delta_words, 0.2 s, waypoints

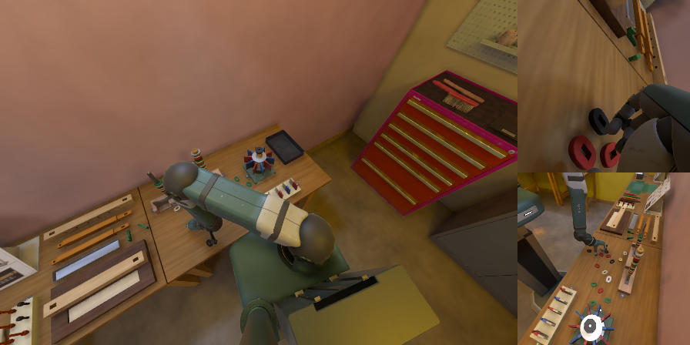R -305 955 281, -1 94 33, -100 0 -3, 27, tips 16 18 107, 16 76 108, 6 43 74. Base. Camera 978, 0 84 54, 100 0 0

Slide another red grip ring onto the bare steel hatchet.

R right 10 up 1 away 5 tipnear 4 cw 6 open 2t500498500i499500500m500500500 B500500500
